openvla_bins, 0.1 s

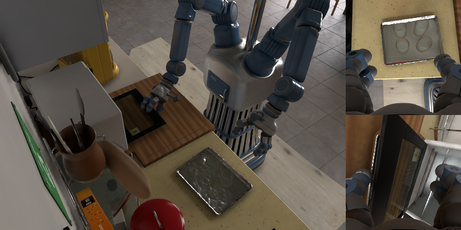R -92 -25 1284, -49 87 -3, -34 -23 -91, 89, tips 0 -57 116, 15 55 117, -15 55 118. L 266 88 1000, -51 79 34, -56 -60 57, 89, tips 0 57 116, 15 -55 118, -15 -55 118. Camera 988, 0 -68 -73

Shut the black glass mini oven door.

127 124 123 128 128 128 200 128 128 128 128 128 128 128 128 128 128 128 128 128 128 128 201 128 128 128 128 128 128 128 128 128
